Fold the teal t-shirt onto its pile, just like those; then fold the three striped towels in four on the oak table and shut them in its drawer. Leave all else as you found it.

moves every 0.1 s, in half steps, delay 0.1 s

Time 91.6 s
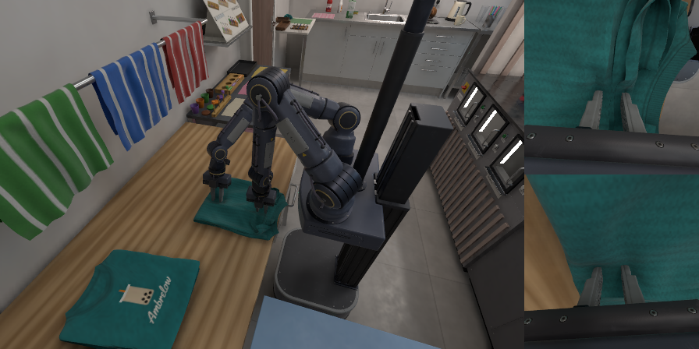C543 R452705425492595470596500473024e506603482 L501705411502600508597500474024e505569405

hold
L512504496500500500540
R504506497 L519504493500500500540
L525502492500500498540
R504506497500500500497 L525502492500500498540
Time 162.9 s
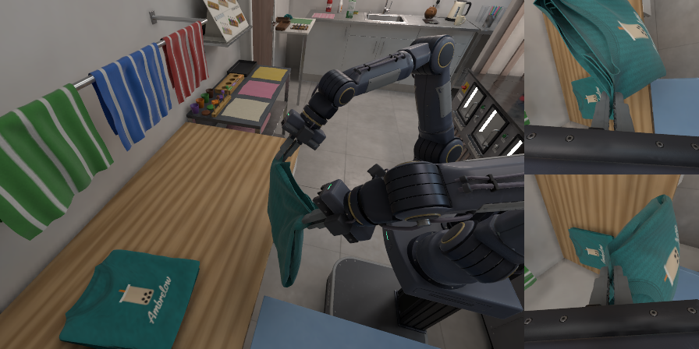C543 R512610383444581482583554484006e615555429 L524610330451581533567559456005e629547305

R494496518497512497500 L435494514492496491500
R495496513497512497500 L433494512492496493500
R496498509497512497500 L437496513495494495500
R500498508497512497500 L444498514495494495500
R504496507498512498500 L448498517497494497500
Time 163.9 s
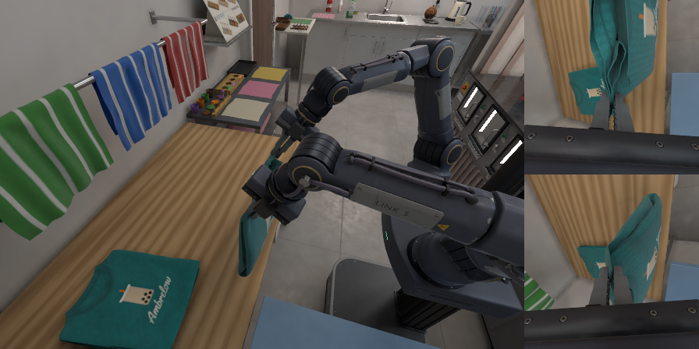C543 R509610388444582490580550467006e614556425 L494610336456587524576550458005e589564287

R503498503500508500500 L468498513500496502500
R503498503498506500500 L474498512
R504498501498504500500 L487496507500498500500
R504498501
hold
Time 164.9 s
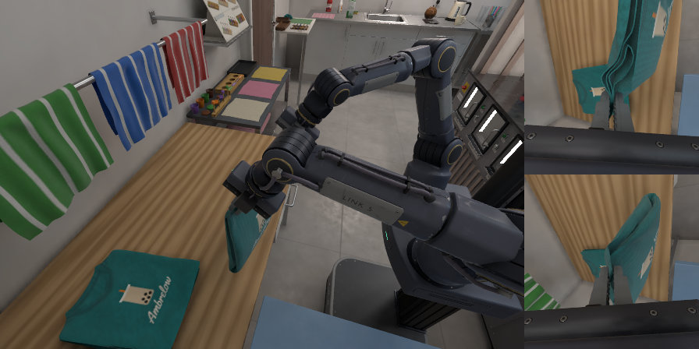C543 R509610388444582493578550461006e614555424 L485610339455587523577550461005e581568290

hold
hold
hold
hold
hold
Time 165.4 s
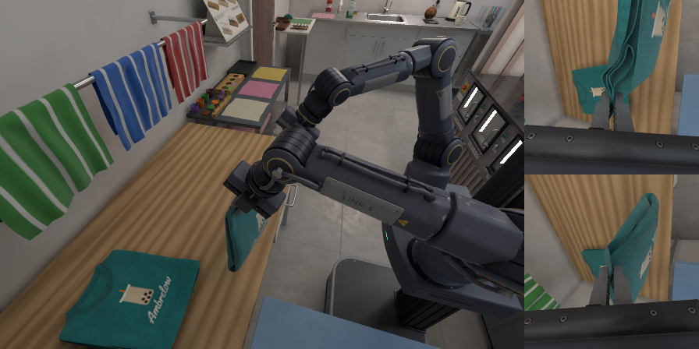C543 R509610388444582493578550461006e614555424 L485610339455587523577550461005e581568290

hold
hold
hold
hold
hold
Le502494508
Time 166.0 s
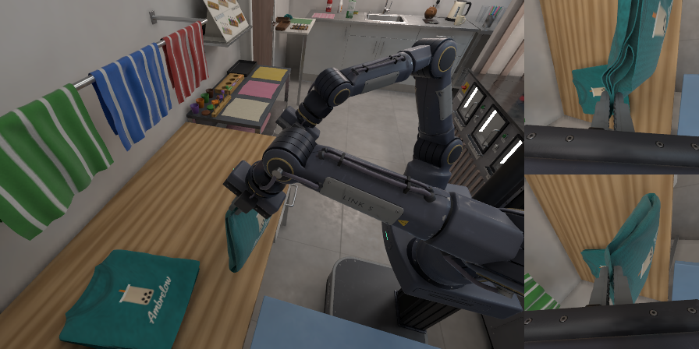C543 R509610388444582493578550461006e614555424 L485610339455587523577550461005e581568290

Le508484519
Le514478528
Le515478530
Le513478530
Le511480530
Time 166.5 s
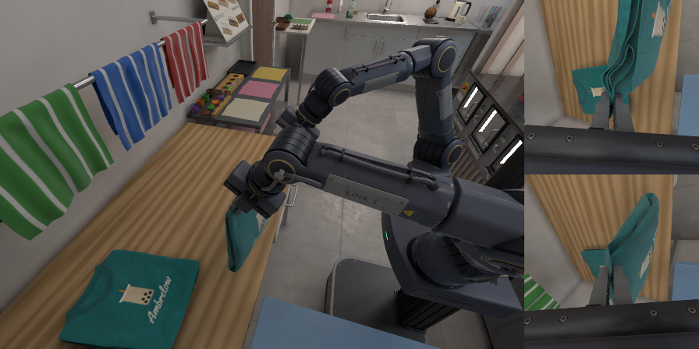C543 R509610388444582493578550461006e614555424 L485610339455587523577550461005e583564294

R502498502 Le511484530
Le511486530
Le508486529
Le506486529
L504498501498500500500e507488531
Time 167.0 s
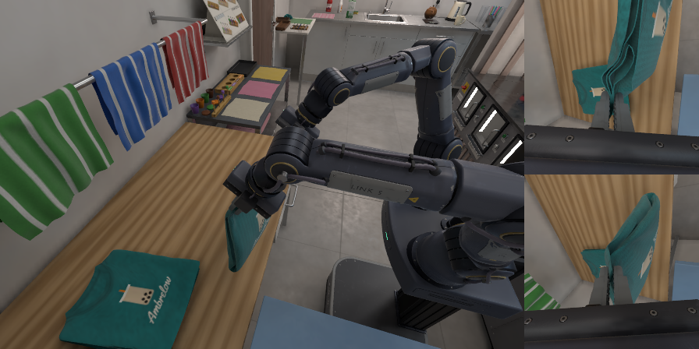C543 R509610388444582493578550461006e614555424 L485610339455587523577550461005e586559302

Le507490531
Le505490532
Le505490532
Le503492532
Le503494534
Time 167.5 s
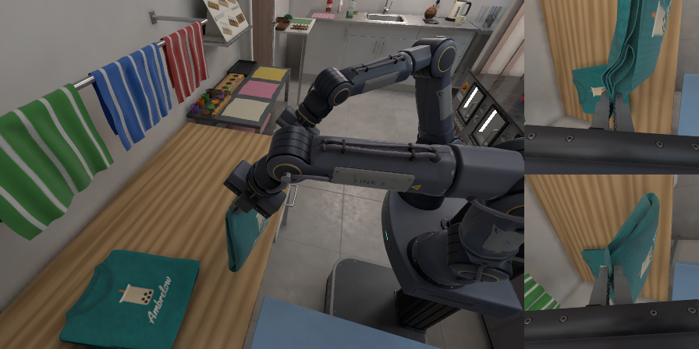C543 R509610388444582493578550461006e614555424 L485610339455587523577550461005e588556309

Le504494536
Le502496536
hold
hold
hold
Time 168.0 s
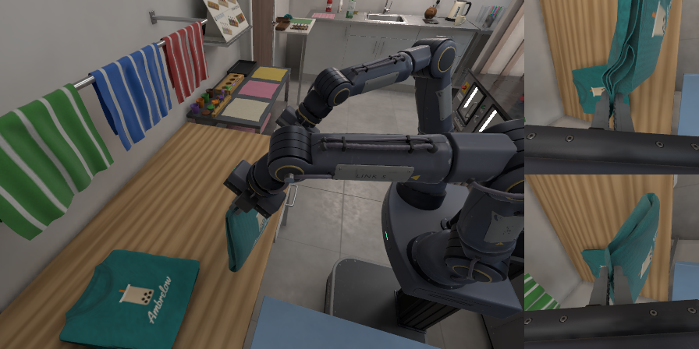C543 R509610388444582493578550461006e614555424 L485610339455587522577550461005e590554317

hold
B501500500
B506500503
B515501507
B525501512
B535501517
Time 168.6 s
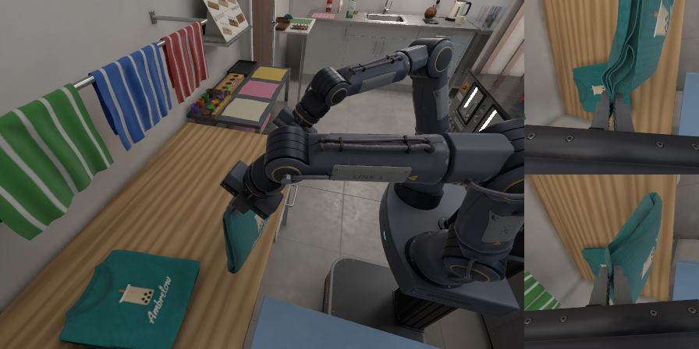C543 R506609387443582492578550462006e611555424 L482609338455586522577550462005e587554317

B544502521
B552503525
B558503527
B564503530
B567504532
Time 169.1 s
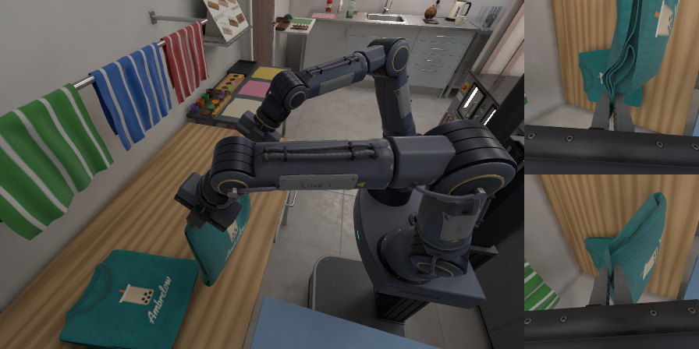C543 R480610380445582488581550469006e585556426 L460610329453587518580550468005e569554317

B570505534
B570504534
B571504534
B568504532
B563504530
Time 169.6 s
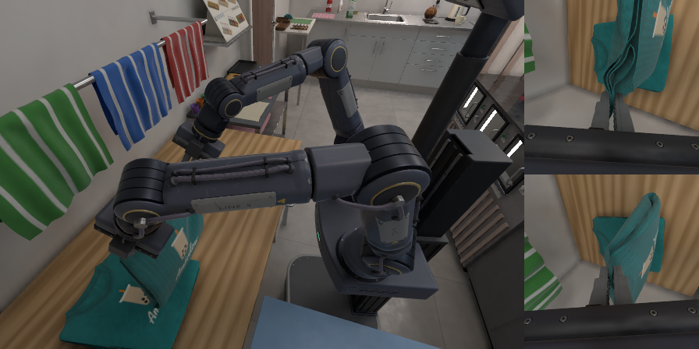C543 R445610366446582481584550478006e544555424 L431610313452587512584550478005e541554314

B559503528
B552503525
B545502521
B536502517
B528501514
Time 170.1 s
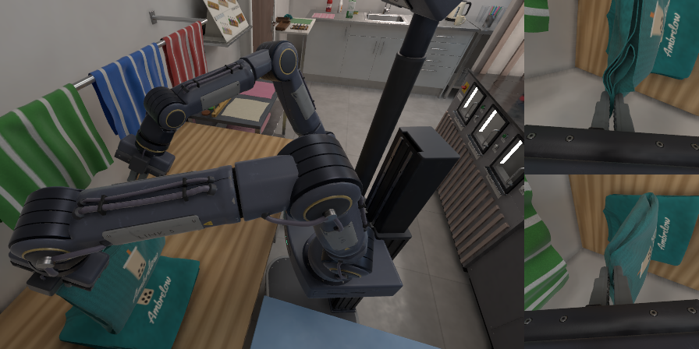C543 R419610352448582477586550486006e511555418 L411610298451587508585550485005e519554309

L502498502500498500500 B517501509
hold
L506496503
hold
hold
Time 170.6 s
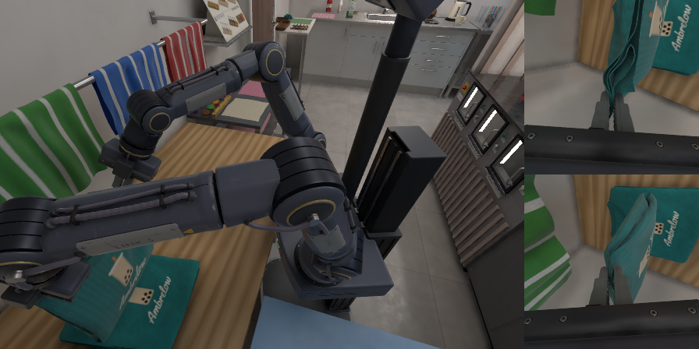C543 R414609349449582476586550488006e502555416 L407609294450587507586550488005e513554307

hold
hold
hold
hold
R512500501 L510500501
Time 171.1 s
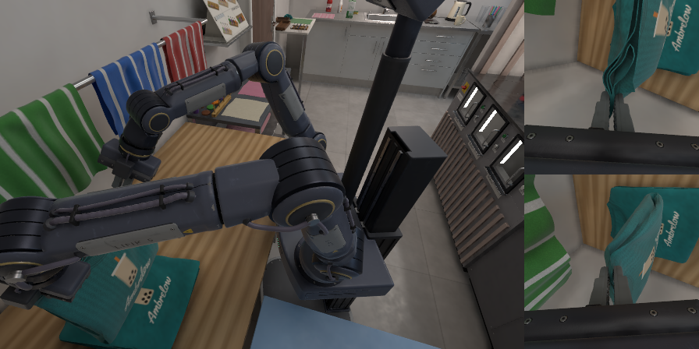C543 R414610349449582476586550488006e502555416 L407610294451587507586550488005e513554307

R520502500 L520502500
R530502499 L530502497
R536504498 L534502498500500500500
R543504497 L539504496
R545506497 L543504497
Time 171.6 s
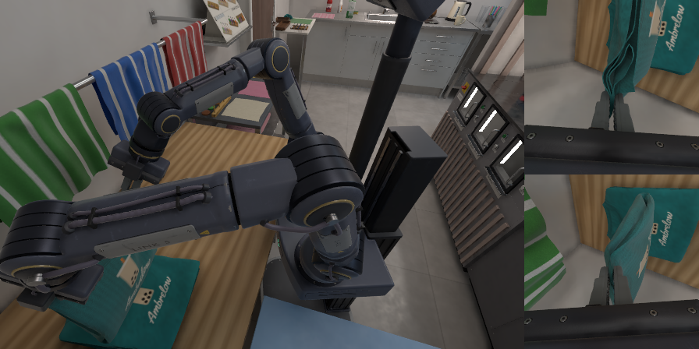C543 R420611348449582475586550488006e505554418 L412611294450587507586550488005e517553306

R547504497500502500500 L547504497
R549506497 L547506497
R551506498 L547506495500502500500
R551506496 L549506496
R551504496 L547504495
